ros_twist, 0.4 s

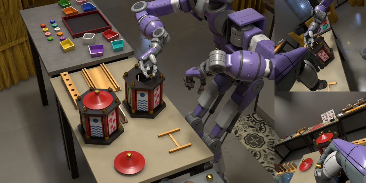R 458 76 188, 14 83 -53, 99 -17 0, 5, tips 15 31 124, 16 60 126, 6 44 69, -10 41 61. L 347 293 223, 0 0 -100, -34 94 0, 31, tips 15 -24 125, 24 -70 125, 6 -70 126, -10 -41 66. Base. Camera 1097 1449 1270, -30 -73 -61, -92 40 -2

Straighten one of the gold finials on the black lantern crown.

right_twist: {linear: {x: 0.000, y: 0.000, z: 0.056}, angular: {x: 0.00, y: 0.00, z: 0.00}}
right_gripper: {position: 0.000}
right_thumb: {thumb_x: 0.000, thumb_y: 0.000, thumb_z: 0.000}
right_index: {index_x: 0.000, index_y: 0.000, index_z: 0.000}
right_middle: {middle_x: 0.000, middle_y: 0.000, middle_z: 0.000}
right_ring: {ring_x: 0.000, ring_y: 0.000, ring_z: 0.000}
left_twist: {linear: {x: 0.000, y: 0.000, z: 0.000}, angular: {x: 0.00, y: 0.00, z: 0.00}}
left_gripper: {position: 0.031}
left_thumb: {thumb_x: 0.000, thumb_y: 0.000, thumb_z: 0.000}
left_index: {index_x: 0.000, index_y: 0.000, index_z: 0.000}
left_middle: {middle_x: 0.000, middle_y: 0.000, middle_z: 0.000}
left_ring: {ring_x: 0.000, ring_y: 0.000, ring_z: 0.000}
cmd_vel: {linear: {x: 0.000, y: 0.000}, angular: {z: 0.000}}
